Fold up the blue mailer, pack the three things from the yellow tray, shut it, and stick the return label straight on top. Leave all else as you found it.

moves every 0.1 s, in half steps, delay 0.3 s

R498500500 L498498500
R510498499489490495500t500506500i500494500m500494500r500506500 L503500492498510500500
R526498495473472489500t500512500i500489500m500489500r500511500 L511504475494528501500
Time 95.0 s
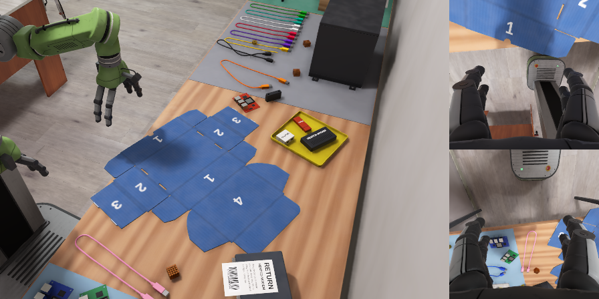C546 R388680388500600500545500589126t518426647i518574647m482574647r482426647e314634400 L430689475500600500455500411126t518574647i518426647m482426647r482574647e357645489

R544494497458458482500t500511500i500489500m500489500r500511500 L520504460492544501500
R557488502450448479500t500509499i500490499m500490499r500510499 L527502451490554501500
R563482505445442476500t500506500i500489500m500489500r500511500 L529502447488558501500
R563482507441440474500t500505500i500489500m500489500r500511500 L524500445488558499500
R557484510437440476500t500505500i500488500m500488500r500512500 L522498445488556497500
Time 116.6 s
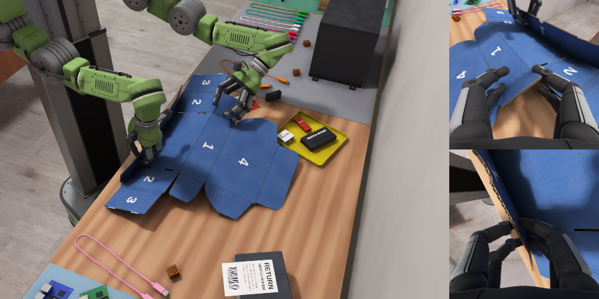C546 R449711448483597515573523436000t516484645i518497639m482510642r482496641e393653477 L506700487435560454444503583036t523519644i518467647m482462647r482532646e476654544

L489534441497500508500
Ri500480484m500465479r500524485 L493510431t498504501i500499500m500500502r500502501
L482506428501500501500m500496503
L462506431501510501500t499501500m500491505
L449502435501522501500m500491504
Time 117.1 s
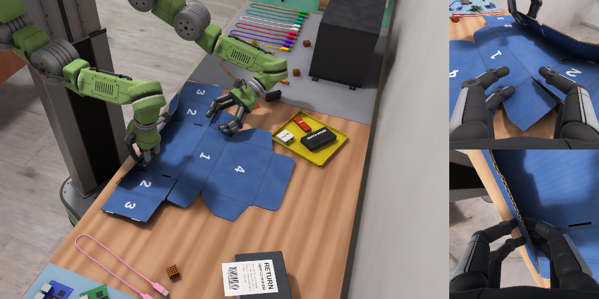C546 R447713446481597514572523435000t516485645i518500641m482511643r482496640e393654477 L503713482428547448442501581048t520532646i518468646m482477643r482533646e480658544

Ri500476482r500526483 L431504442501532504500m500491504r500499500
L414508450503540506500m500492504e503484432
L403510464507544507500m500495504r500496501e495486432
L398512477510544507500m500500504r500492501
L407514486510532510500m500507503r500491501
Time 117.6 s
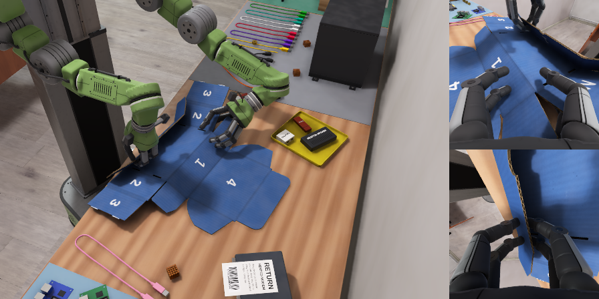C546 R446713446480597514571524434000t517487644i518502642m482508644r482493642e392654477 L494712467420549465463505593050t518533646i518467646m482464645r482540646e485653529

L426518491511516514500m500514502r500489500
Lm500520501r500486499
Lm500524501r500483499
L448520496m500527500r500481499
Lm500530499r500480498
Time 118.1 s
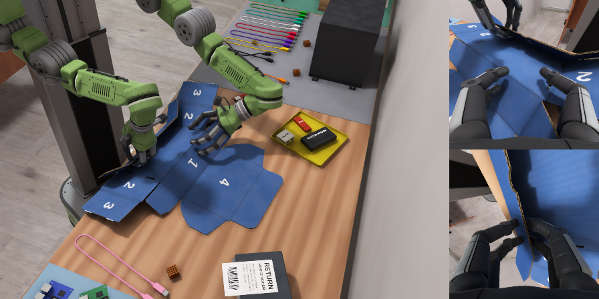C546 R445712445479597514572525435000t516486645i518501641m482507644r482491642e392654477 L486711465417552483485508598050t518533646i518467646m482450647r482543647e484650522

Lm500533498r500478498
Lm500535497r500476498
Lm500538496r500474497
Lm500541495r500473497
Lm500543493r500471496
Lm500546492r500469496
Lm500548490r500468495
Lm500550489r500466494
Lm500550488r500465494
Lm500551487r500463493
Lr500462493
Lm500551486r500460492
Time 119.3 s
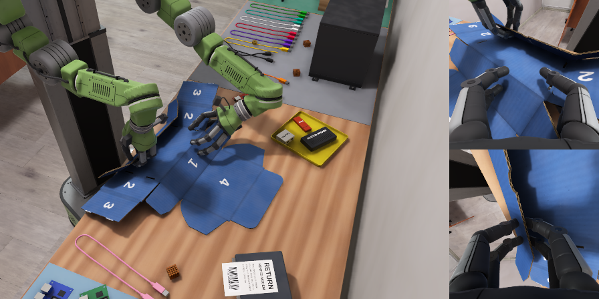C546 R445712445479597515572525435000t516486645i518501641m482507644r482491642e392654476 L486711465417553482484509598050t518533646i518467646m482452647r482542646e483651522

Lm500551486r500459491
Lr500458491
Lr500457490
hold
Lr500458489
hold
hold
Lr500459489
hold
hold
hold
hold
hold
hold
hold
hold
hold
hold
hold
hold
hold
hold
hold
Lr500459489
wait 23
Lr500459488
hold
hold
Lr500460489
hold
L451520498
R521498516500500492500 L470512501513500510500
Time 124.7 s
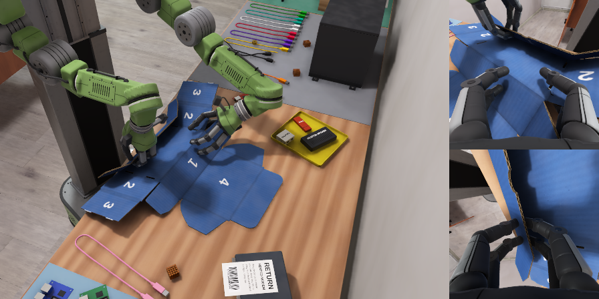C546 R445712445479597515572525435000t516486645i518501641m482507644r482491642e392654476 L486711465417552482485509598050t518533646i518467646m482453647r482537645e484650522

R514498517500494492500 L494504506504498501500
R506500517500490492500 L510504501507498496500r500462490
R497500514500488494500 L520506494514498492500r500469491
R490502510499488496500 L527508493518500487500r500479493
R484506507499486499500t501522488i500475481m500471479r500529482 L533506493518502482500r500484495
R479510504499484499500m500473480r500530481 L537504494518502476500m500531490r500487497
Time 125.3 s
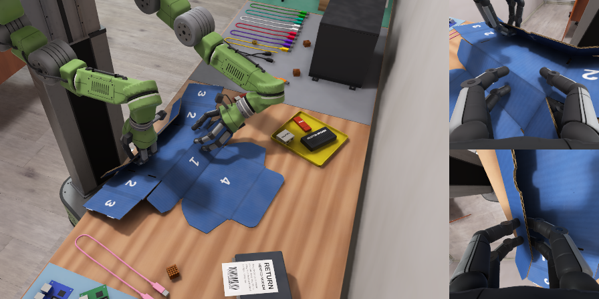C546 R445712447481597514577523440000t517488644i518503642m482507643r482492642e391655478 L490711465420556479485514598050t518533646i518467646m482469645r482519643e483651524

R476512504500486500500e483502511 L535502496516502476500m500525492r500489497
R476514501500490503500i500475485m500474482r500530482 L527500501514502483500m500521494r500490497
Lm500515497r500491496
R489518497 Lm500510499r500491495
L507498501m500506501r500491495
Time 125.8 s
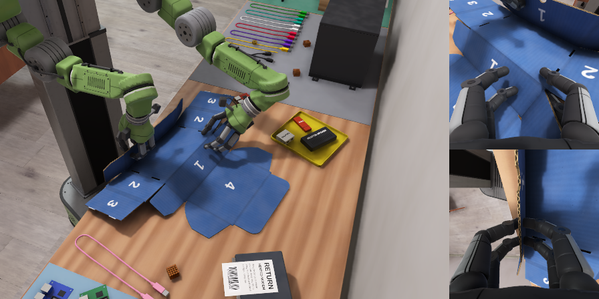C546 R442710449482598512584522450000t518491643i518503639m482503641r482490642e387654480 L498712463431570482484510598050t518533646i518467646m482485641r482524647e484650522

Lm500501502r500491495
Lm500497503r500491495
Lm500494503r500491495
Lm500491504r500492496
Lm500488504r500493496
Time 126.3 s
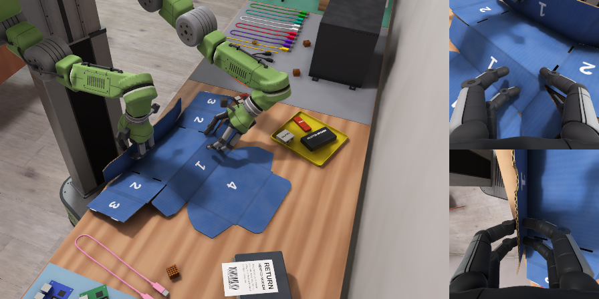C546 R442710449482598512584522450000t518491643i518503639m482503641r482490642e387654480 L499713463431571483485509598050t518533646i518467646m482486643r482529647e485650521

Lm500486504r500494496
Lm500485503r500495497
Lm500486502r500496498
Lm500488502r500497499
Lr500498500
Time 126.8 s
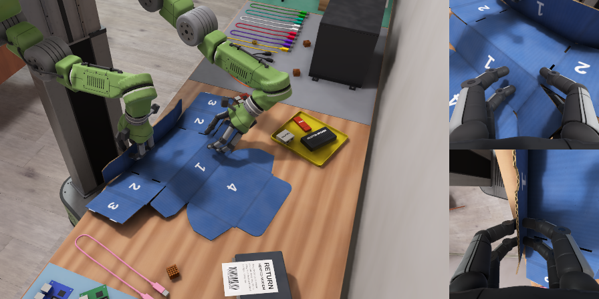C546 R442710449482598512584522450000t518491643i518503639m482503641r482490642e387654480 L500713463432571485485508599050t518533646i518467646m482473646r482528645e485649521

Lr500499500
Lm500498500r500500501
Lm500500499r500500501
Lm500501499r500501501
Lm500502499
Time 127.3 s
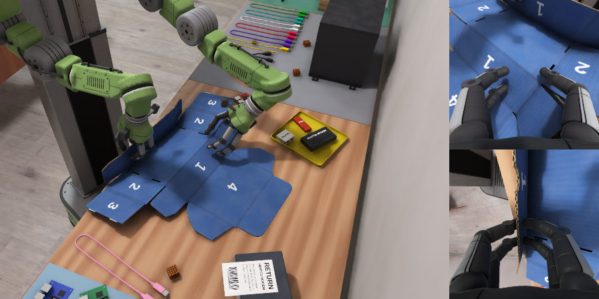C546 R442710449482598512584522450000t518491643i518503639m482503641r482490642e387654480 L500712463432571485486507599050t518533646i518467646m482462648r482529645e485649521

Lm500504499r500501500
L497500500t500503500i500496500m500500499r500505500
R487518501 L500502500501500499500t500506500i500494500m500497500r500508500
R483518503 L504502499501500496500r500509500
R482518504 L507504499501500490500r500507500
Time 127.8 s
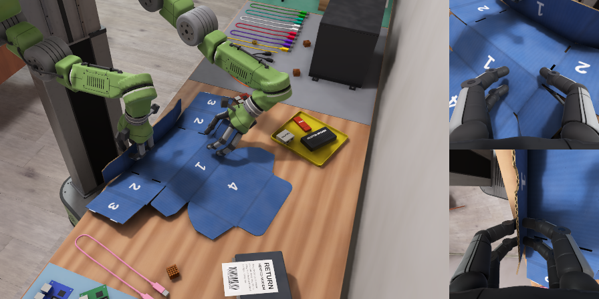C546 R442710449481598511584522450000t518491643i518503639m482503641r482490642e387654480 L500712463432571485486507599050t518533646i518467646m482465647r482532646e485649520

R482518504 L513506501501500487500
R480518503 L517506506503500486500r500500501
R480518503500498503500 L523504509503500486500r500498500
L527498516504496487500
L530490524504492490500r500498500e499510518
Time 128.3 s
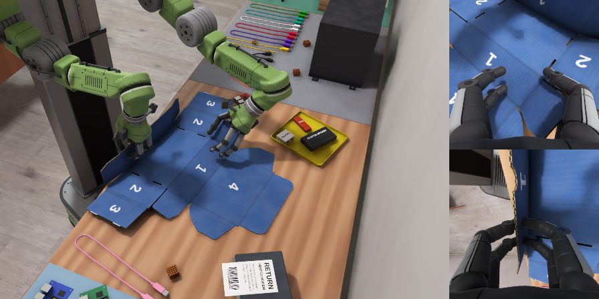C546 R440710449482598511584521450000t518490643i518503639m482503641r482490643e385654481 L503714464438577486486507599061t518539646i518461646m482461647r482542647e484650521

R487518501 L532474533503484492500e496514530
L531458537501476493500r500498500
L530442541500472497500t499501500r500499500
L523434542500468500500
L515428538501468501500t500499500
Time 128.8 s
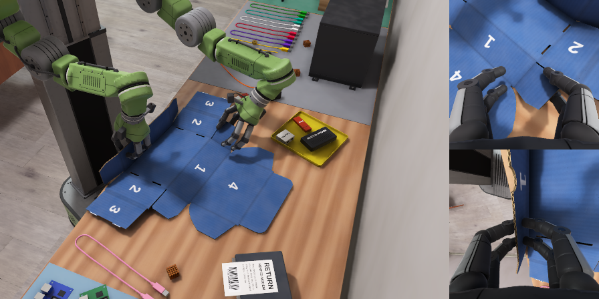C546 R440710449482598510584521451000t518490643i518503639m482503641r482490643e385654482 L511711469446582483478505597062t519540646i518461646m482461647r482539647e484652525

L507432533501470501500t500499500
Re500510500 L501458518501482501500e487476521
L497484506
hold
L499500499500500500500
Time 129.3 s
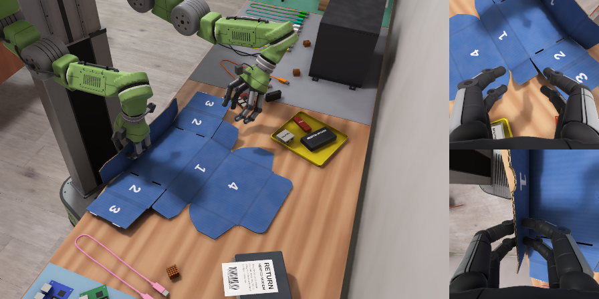C546 R440710449482598510584521451000t518490643i518503639m482503641r482490643e385654481 L516694479454583468451506587062t518539646i518461646m482461647r482539647e479648537

hold
hold
hold
hold
L496500496
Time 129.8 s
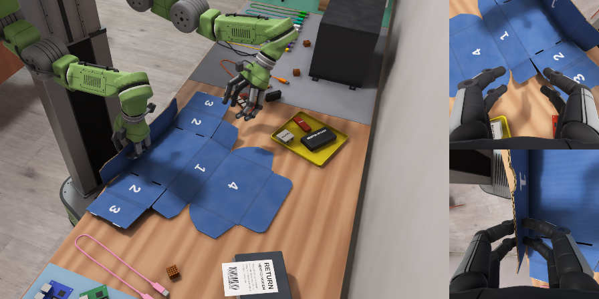C546 R440710449482598510585521451000t518490643i518503639m482503641r482490643e385655481 L516693479453583468451505587061t518539646i518461646m482461647r482539647e479648537

L496500493
hold
hold
hold
R506510503503506503500 L506498500483518489500t500495500i500505500m500505500r500495500
R521502507503512503500 L513498499466534477500
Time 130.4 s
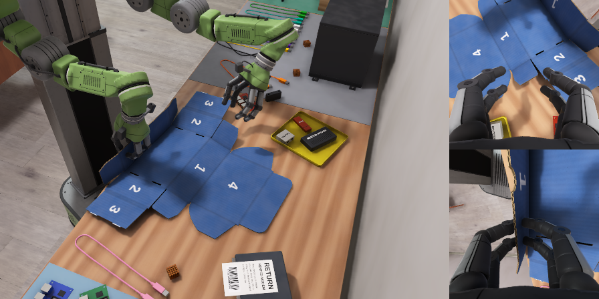C546 R440710449482598510585521451000t518490643i518503639m482503641r482490643e385655482 L516694479453583469451505587061t518539646i518461646m482461647r482539647e479648537

R527502510501514501500 L517498497456542473500t500495500i500505500m500505500r500495500
R524502513500514500500 L521498499455546472500t500493499i500510498m500510498r500490498
R520502514500514500500 L523498500455546472500t500499500i500501500m500502500r500499500
R520502514500514500500 L520498500455546472500m500499500
R518502513500514500500 L520498500453544470500r500503501
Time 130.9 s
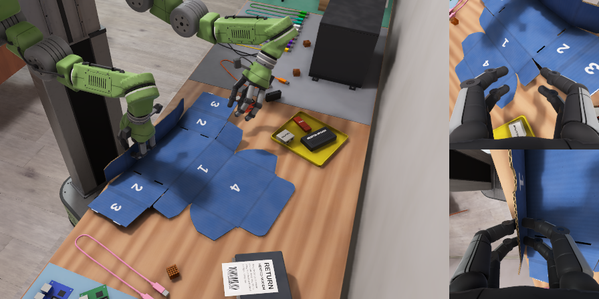C546 R444710450482597513580522445000t518490643i518503640m482504641r482491643e388653480 L519693478457581459476533591051t518533646i518466646m482466647r482534647e478652539

R517502511500514500500 L520500497453544470500
R510508507 L520508494455544472500
R503516503 L514522489456542473500
R500522503 L503548480469528483500
R497526503 L492568472483514494500
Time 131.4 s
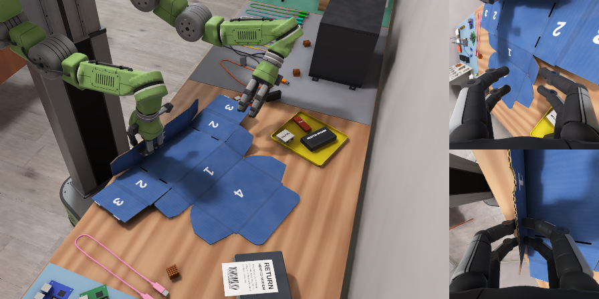C546 R450710453483597514573522435000t518490643i518502640m482504641r482491643e392651479 L526694476456570444530570565050t518533646i518467646m482467646r482533647e483658542

R496528504 L490550479
hold
R493526507
hold
hold
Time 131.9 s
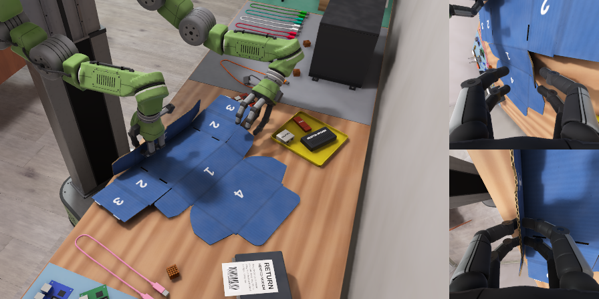C546 R450710453484598514573522435000t518490643i518502639m482504641r482491642e392652479 L525704472453564439543577548050t518533646i518467646m482467646r482533647e485661541

hold
L501500499
hold
hold
hold
R493526507501498501500 L484502484501496499500
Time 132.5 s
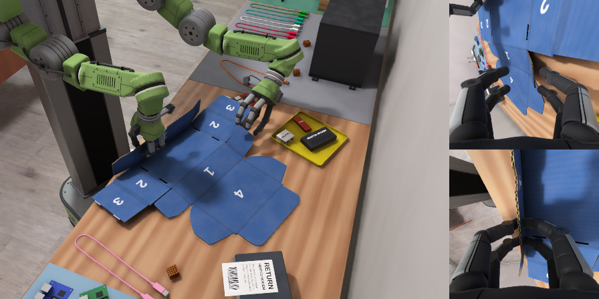C546 R451710453484598514573522435000t518490643i518502639m482504641r482491642e392652479 L525704472453564439543577548050t518533646i518467646m482467646r482533647e485661541

R493526507501496501500 L468502467503494497500
R491526508501494501500 L462490462506496494500e467522490
R491526508500494500500 L469474460509498492500
R491526508500494500500 L470470459511498489500
R493526507501492501500 L469474458513498487500
L465486456514500486500
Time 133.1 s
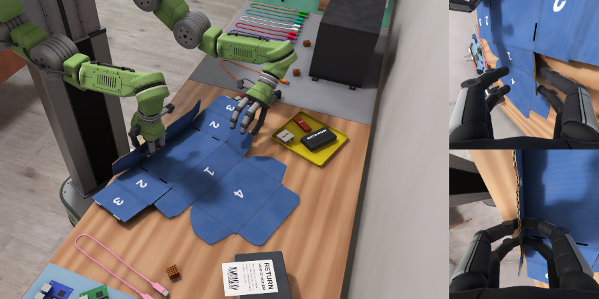C546 R451711453483598514575522437000t518491643i518503639m482503641r482491642e393652479 L520704467457567440543574551050t518533646i518467646m482467646r482533647e480664540

L466496457514500486500
L477502474510500493500
L493500490503500497500
Lt500498500
hold
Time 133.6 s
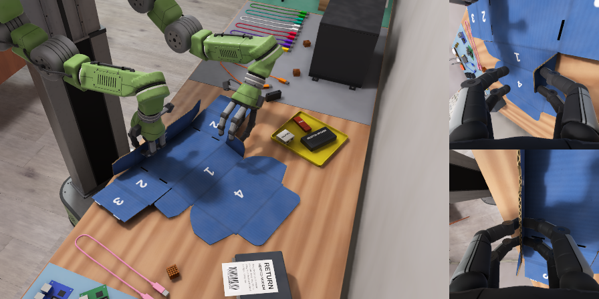C546 R451711453483598514577522440000t518491643i518503640m482503640r482490642e393652479 L512699456466578448551562560051t518534647i518467646m482467646r482533647e473664534

hold
hold
L480518480513500490500
L465536462524498479500
L459548456528498475500
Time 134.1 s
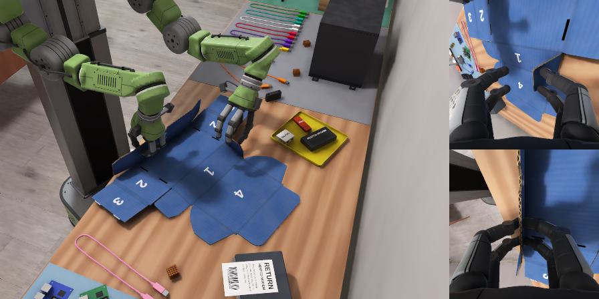C546 R451711453483598514577522440000t518491643i518503640m482503640r482490642e393652479 L512699455467579449551560561050t518533647i518467646m482467646r482533647e473664533

L463554463527500476500t501500500
L473556476521500482500
L484544487511500489500
L493496501499500499500
L494444514489498511500
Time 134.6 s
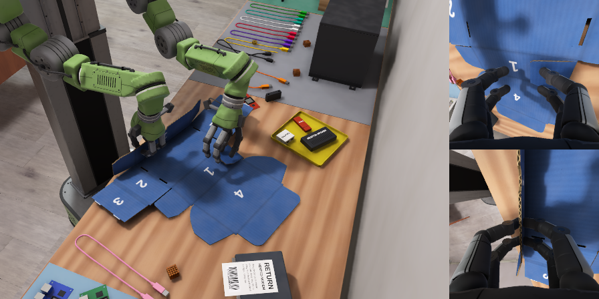C546 R451711453483598514577522440000t518491643i518503640m482503640r482490642e393652479 L504711447482593467560537571049t519532647i518467646m482467646r482533647e467665526

L497412528486492520500t499500500
L497410540487486527500
R489524511497498500500 L500438554497472534500
R484524513496500499500 L503470565507460541500
R484524513497500497500 L501490569513454544500
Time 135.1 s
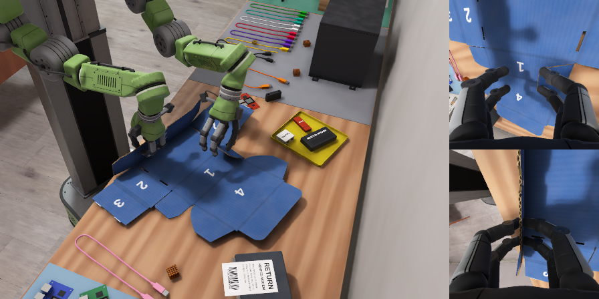C546 R451711453483598514577522440000t518491643i518503640m482503640r482490642e393652479 L502699451477589461552545573050t518532647i518467646m482467646r482533647e466664529

R484524513497500497500 L500496571515452544500
R484524513497500497500 L500498571517452545500
R484524513497500497500 L500498571515452544500e494498540
L500498571517452542500
L500498571517452542500
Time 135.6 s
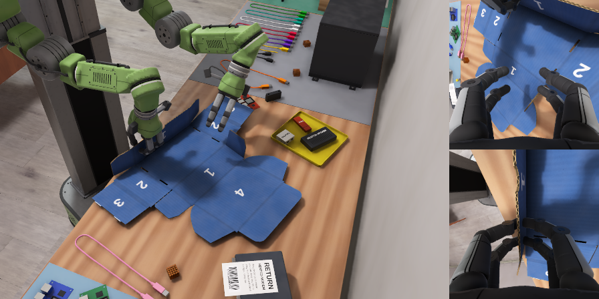C546 R449710454488599510577516438000t518491643i518503640m482503640r482491642e388654482 L502694468461581457500547588050t518532647i518467646m482467646r482533647e466661540

L500498571517452542500
L500500571517454542500
L496500572515454544500
L491506576514456542500
L479520581507466535500
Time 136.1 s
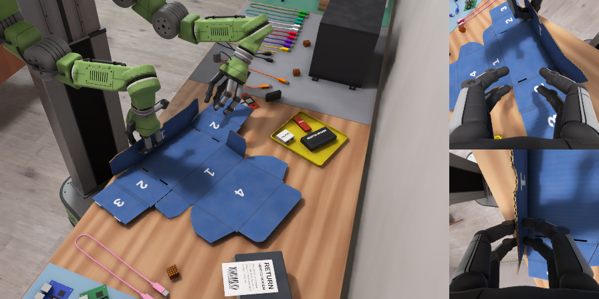C546 R448710455489599509577514437000t518491643i518503640m482503640r482490642e386655482 L501693485453572449451526583050t518532647i518467646m482467646r482533647e463660549

L464536581499478530500
L455558562491490523500
L453572535487498516500
L460582500484502513500
L473580473486502511500
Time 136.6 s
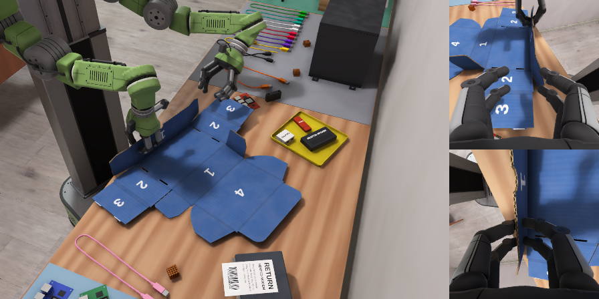C546 R448710455489599509577514437000t518490643i518503640m482503640r482490642e386655482 L496698506449559437423500564050t518533647i518467646m482467646r482533647e454657559

L500550460
L526518460
L537502463
L535500468
L523500477m500497501
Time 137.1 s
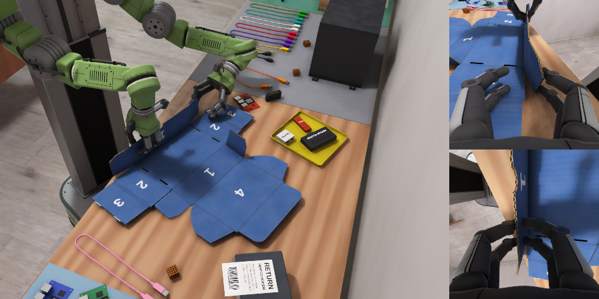C546 R448710455489599509577514437000t518490643i518503640m482503640r482490642e386655483 L490715503443547432423500564050t518533647i518467646m482468646r482533647e452666560

Lm500496501
Lm500495501
L500500500
L501498496m500495501
L507494470t501499500m500495501
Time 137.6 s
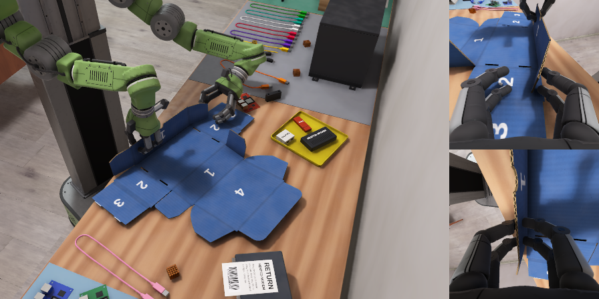C546 R448710455489599509577514437000t518490643i518503640m482503640r482490642e386655483 L496715497443547432423500564051t518534647i518467646m482470646r482533647e459666557

L510488442500502500500t501498500m500496501
L495488426500510500500
L475492424500520500500m500501500
L453496431500534500500m500503500
L441500443500546500500m500503499
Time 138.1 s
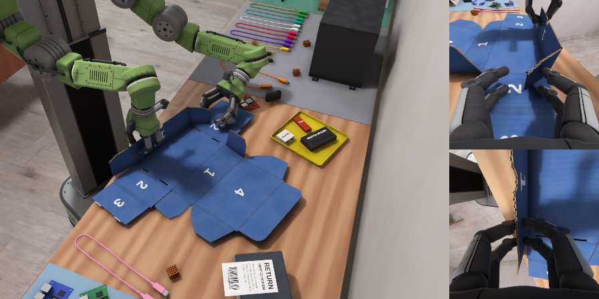C546 R448710455489599509577514437000t518490643i518503640m482503640r482490642e386655483 L497713489442547433424500565051t519534647i518467646m482464647r482533647e461666555

L434502459500550500500
L435502474500546500500
L458502489500528500500t499501500
hold
Lt499503500
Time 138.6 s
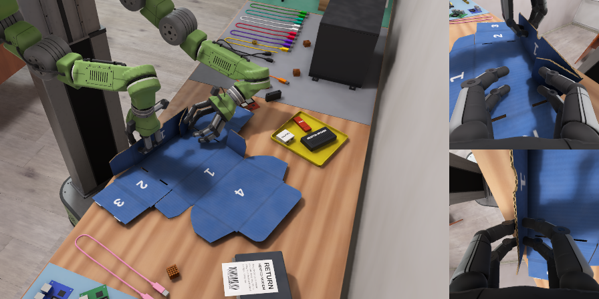C546 R448710455489599509577514437000t518490643i518503640m482503640r482490642e386655483 L482713475422547459453500588048t519531647i518467646m482467646r482533647e469662542

Lt500504501
L504502504500496500500t500505501
L530502518500480500500t500506501
L559502534500462500500
L575494550501456496500
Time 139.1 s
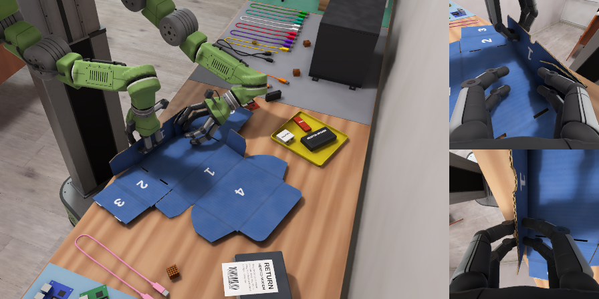C546 R448710455489599509577514438000t518490643i518503640m482503640r482490642e386655483 L479713474419547465461500592047t518530646i518467646m482467646r482533647e470660538

L576484557506458492500t500502500
L565472554509466489500t500499500
L552468547509478486500t500498500
R499514501501502501500 L531468526496502476500e493496513
R503502497501506504500 L513472507483528463500e497500500
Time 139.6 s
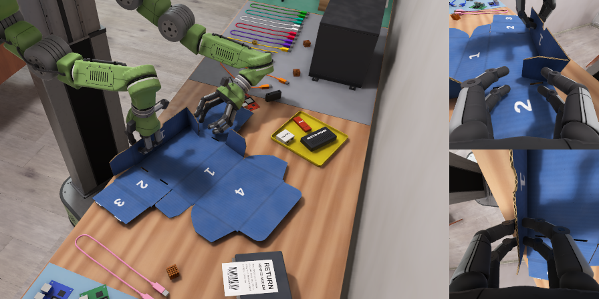C546 R448710455489599509577514438000t518490643i518503640m482503640r482490642e386655482 L497710486438552441431500573052t518535647i518467646m482467646r482533647e466662551

R497498492500508503500 L503472497476542456500e500500494
R489496489500510500500 L501472496472544455500e500498494
R479492484503510497500 L499470496472546455500e497500494
R473490484504510496500 L496468499473546453500
R479490487506508494500 L497470500473544453500
